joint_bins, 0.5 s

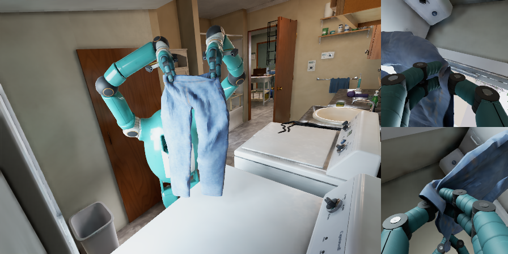R joints 149 46 -76 80 -92 97 82, 462 -33 553, 82 -4 -57, -54 28 -79, 0, tips 0 -10 146, 12 1 147, -12 3 148. L joints 140 60 -77 72 -73 76 22, 530 93 551, 69 -38 -61, 53 -30 79, 0, tips 0 3 145, 12 -11 146, -12 -10 146. Torso joints 483. Base. Camera 1078 -143 598, -91 23 -34, 28 95 -11

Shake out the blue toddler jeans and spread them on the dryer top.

128 128 128 128 128 128 128 0 128 128 128 128 128 128 128 128 128 128 128 128 128 128 128 128 0 128 128 128 128 128 128 128 128 128 128 128 128 128
